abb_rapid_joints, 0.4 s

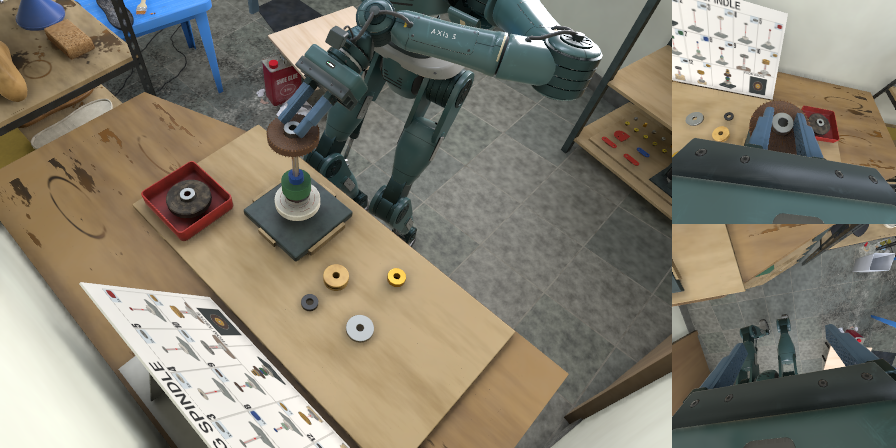R joints 121 51 -95 116 -64 98 -114, 368 -194 261, 0 0 -100, 0 -100 0, 110. L joints 106 50 -95 120 46 -68 -106, 561 165 272, 86 -8 -50, -10 -100 0, 29. Torso joints 394. Base. Camera 975 597 857, -44 -35 -83, -66 75 3
T_ROB_R: MoveAbsJ [121.1,50.8,-95.3,115.8,-64.0,98.3,-114.0], vmax, fine, tool0;
T_ROB_R: g_MoveTo 110.0;
T_ROB_L: MoveAbsJ [105.7,50.4,-94.8,119.6,45.8,-67.9,-105.6], vmax, fine, tool0;
T_ROB_L: g_MoveTo 29.2;
Set_torso [393.8];
Set_base [0.0,0.0,0.0];

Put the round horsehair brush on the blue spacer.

T_ROB_L: MoveAbsJ [104.3,50.5,-95.4,120.0,43.8,-67.5,-104.5], vmax, fine, tool0;
T_ROB_L: g_MoveTo 21.2;
Set_base [0.2,0.2,0.0];
